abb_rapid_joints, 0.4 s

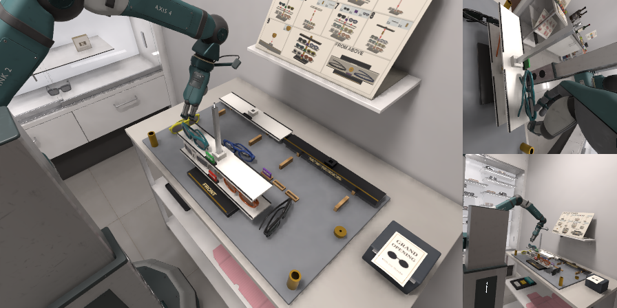R joints 92 45 76 90 141, 56 -495 221, 38 2 -92, -48 86 -18, 22, tips 15 29 124, 21 65 125, 4 65 125. Torso joints 719. Base. Camera -536 -162 712, 55 -44 -71, -65 -76 -3
MoveAbsJ [91.6,45.3,76.4,90.3,140.8], vmax, fine, tool0;
g_MoveTo 21.5;
Set_thumb [15.2,28.7,124.1];
Set_index [21.4,65.4,125.2];
Set_middle [4.0,65.1,125.2];
Set_torso [718.6];
Set_base [0.0,0.0,0.0];

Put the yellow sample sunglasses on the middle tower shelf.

MoveAbsJ [84.2,49.9,73.7,77.0,119.8], vmax, fine, tool0;
g_MoveTo 21.8;
Set_thumb [15.3,28.5,124.1];
Set_index [21.4,65.8,125.2];
Set_middle [4.1,65.2,125.2];
Set_base [0.2,0.0,0.0];
